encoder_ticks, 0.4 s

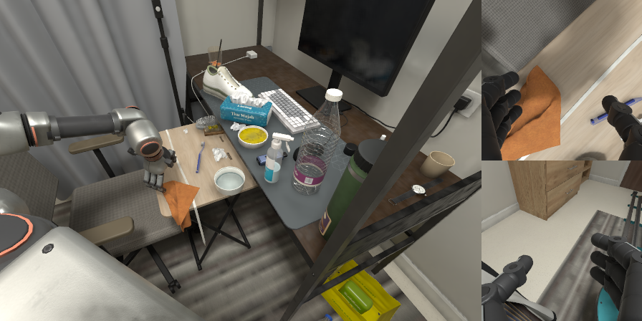R joints -43 83 -35 138 82 -80 -43, -76 -390 671, -90 16 -41, 11 98 14, 70, tips 0 -45 145, 23 43 146, 0 43 146, -23 43 146. L joints 60 82 -81 102 -117 62 36, 473 533 707, 25 20 -95, 96 11 27, 98, tips 0 59 145, 23 -58 146, 0 -57 146, -23 -57 147. Torso joints 580. Base. Head 28 45. Camera 122 38 1312, 63 33 -71, 47 -88 0
1563,2991,1650,3620,2986,1143,1554,70,0,-45,145,23,43,146,0,43,146,-23,43,146,2732,2982,1125,3212,721,2757,2463,98,0,59,145,23,-58,146,0,-57,146,-23,-57,147,580,0,0,2048,2367,2559

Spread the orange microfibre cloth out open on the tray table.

1563,2991,1650,3620,2986,1144,1554,70,0,-44,145,23,43,147,0,43,147,-23,43,147,2728,2980,1125,3204,758,2736,2153,99,0,60,144,23,-58,146,0,-58,146,-23,-58,146,580,0,0,2048,2365,2559
